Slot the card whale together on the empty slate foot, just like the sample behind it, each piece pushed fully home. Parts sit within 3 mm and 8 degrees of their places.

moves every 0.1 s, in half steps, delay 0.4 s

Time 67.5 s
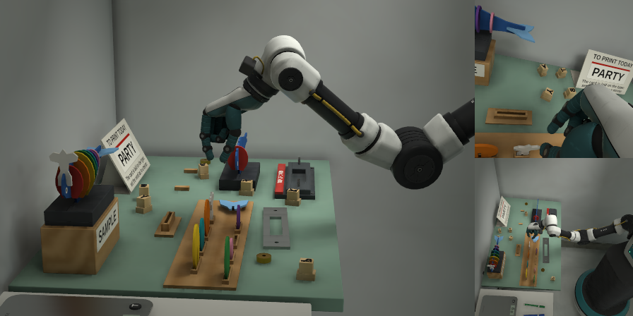C515 R485591611487597480412498548005t515533625i516561625m506544574r490541566l478539559e579592610

R492522461500472500500
R497520478500480500500
R501510490500490500500
hold
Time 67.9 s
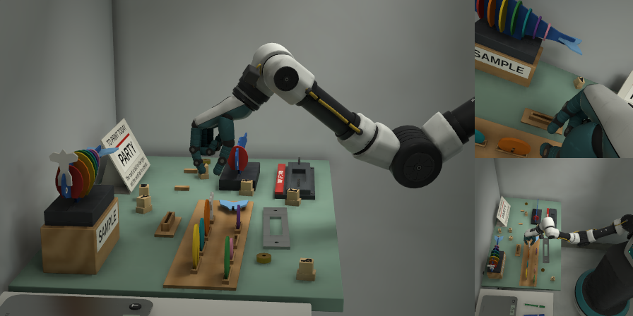C515 R482595598495597477402500519005t515533625i516561625m506544574r490541566l478539559e577590606

R503496499
hold
hold
hold
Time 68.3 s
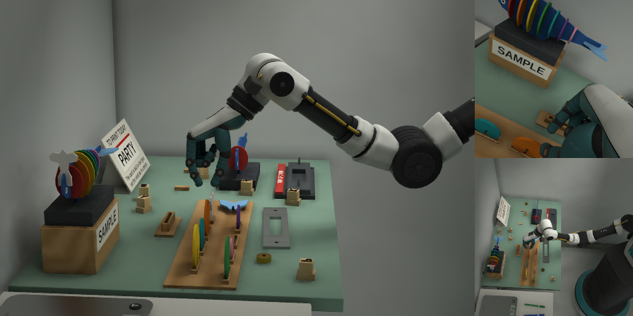C515 R481598595497597477401500510005t515533625i516561625m506544574r490541566l478539559e577590605

R503516499498498499500
R503536499t500506500i500496500
R503548499
R503538499i500495500
R503524499t500505500i500495500
Rt500505500i500495500
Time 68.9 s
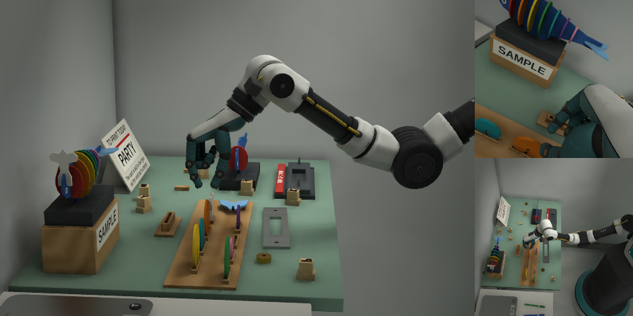C515 R481600595498597476400500509005t515533625i516561625m506544574r490541566l478539559e578590606

R503498499t500503500
R503494499t501504498i501495498m500500499
R503484499t501508496i502491496m500500497r500500497l501500498
R503470499500502500500
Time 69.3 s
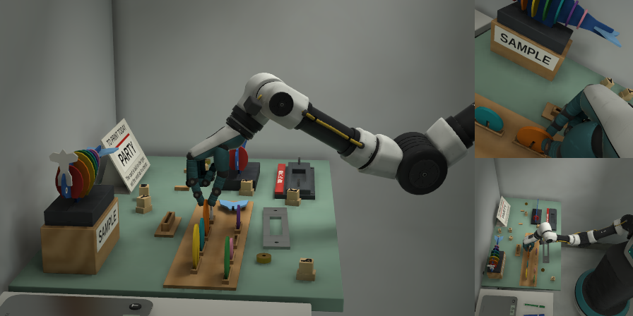C515 R481608595498597476400500509000t515539625i516556626m506544574r490541566l478539559e580593606

R504456501502510501500t500510497m500500497l501500497
R506450506502520501500t501509498i501492498m500500497r500500497
R508440513501530503500m500500497l500500498
R511430523501536503500
